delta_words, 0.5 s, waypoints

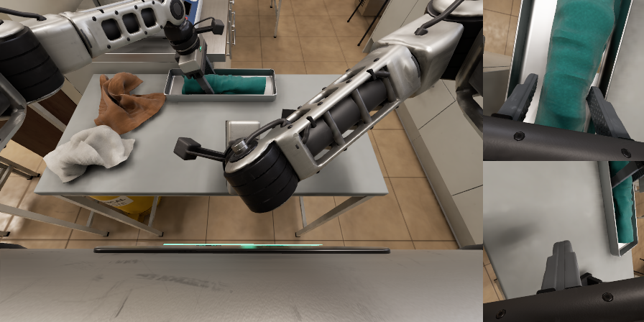R -17 353 219, -18 75 64, 1 -64 76, 0. L -93 420 489, 31 95 7, 0 7 -100, 62. Base. Head 0 62. Camera 1252, 0 88 47, 100 0 0

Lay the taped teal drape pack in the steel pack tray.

R right 0 tipaway 0 L right 3 down 10 tipaway 0 B500500500 E501499
